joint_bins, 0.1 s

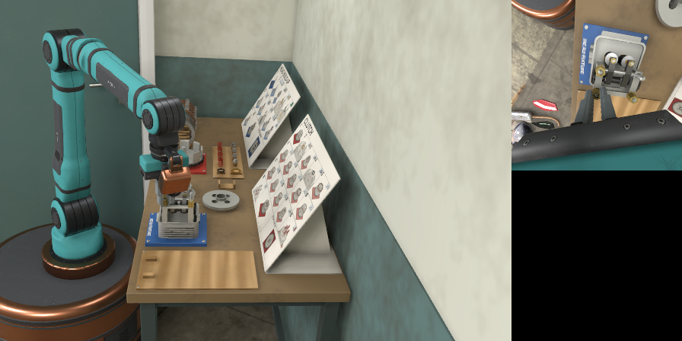R joints 62 1 98 0 82 14, 342 -534 118, 0 1 -100, 97 24 0, 13. Camera 265 -1710 776, 23 87 -44, 97 -22 7

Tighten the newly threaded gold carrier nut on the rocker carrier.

128 128 128 128 128 169 0
